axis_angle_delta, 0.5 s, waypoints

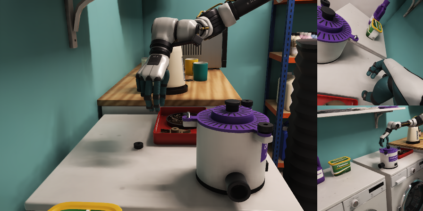R 447 -539 140, 0 -1 -100, 100 -1 0, 40, tips 15 19 125, 24 74 125, 7 74 125, -10 40 66, -22 39 60. Base. Camera 1133 -267 354, -89 -35 -28, -36 93 -3

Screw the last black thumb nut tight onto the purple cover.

position: 0.8 -6.3 -6.3; rotation: 0.12 0.12 0.99 0.6; thumb: 0.0 0.0 0.0; index: 0.0 0.1 0.0; middle: 0.0 0.0 0.0; ring: 0.0 0.0 0.0; little: 0.0 0.1 0.0
base: 0.0 0.0 0.0
